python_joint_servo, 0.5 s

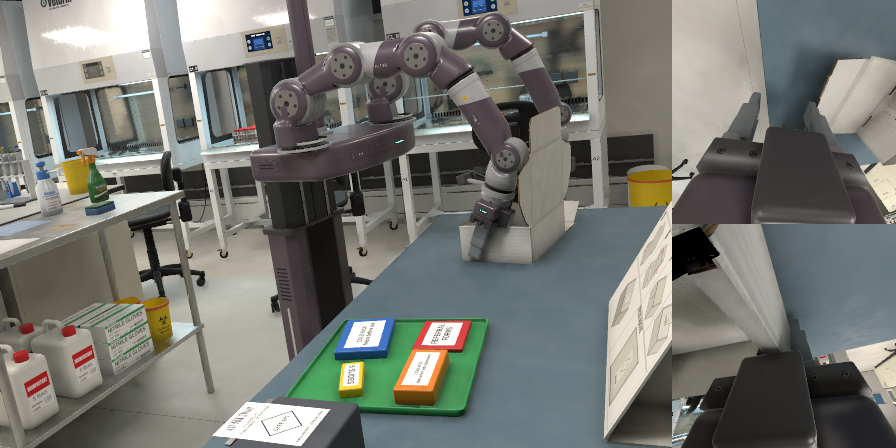R joints -12 66 12 73 4 52 8, 430 -98 25, -39 -3 -92, 2 -100 2, 20. L joints 25 52 27 78 21 29 -40, 448 327 30, 1 -19 -98, 5 -98 19, 64. Torso joints 817. Base. Camera 1084 -1359 461, -62 75 -23, 78 60 -14
right.servo_j([-0.208, 1.158, 0.209, 1.278, 0.067, 0.900, 0.137])
right.gripper.move(0.020)
left.servo_j([0.432, 0.903, 0.478, 1.353, 0.360, 0.511, -0.701])
left.gripper.move(0.064)
torso.move(0.817)
base.move(0.000, 0.000, 0.000)

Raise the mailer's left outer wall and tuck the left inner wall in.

right.servo_j([-0.212, 1.203, 0.193, 1.235, 0.064, 0.957, 0.136])
left.servo_j([0.418, 0.781, 0.507, 1.405, 0.708, 0.780, -0.955])
left.gripper.move(0.066)
base.move(0.000, 0.000, -0.001)
